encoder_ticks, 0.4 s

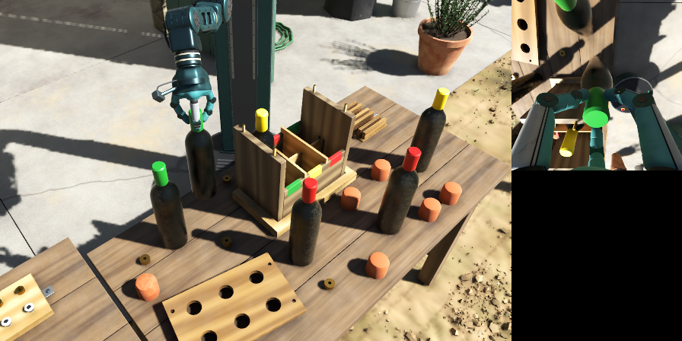R joints 8 44 71 15 -77 158, 659 -51 325, 0 0 -100, -96 -26 -1, 26, tips 0 -21 150, 18 10 150, -19 11 151. Torso joints 788. Base. Camera 1513 159 1037, -69 -5 -72, -7 100 0
2137,2544,2855,2220,1173,3851,26,0,-21,150,18,10,150,-19,11,151,788,0,0,2048

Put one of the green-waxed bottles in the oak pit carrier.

2138,2549,2877,2219,1146,3858,11,0,-1,140,-8,-4,133,9,-5,132,789,0,0,2048
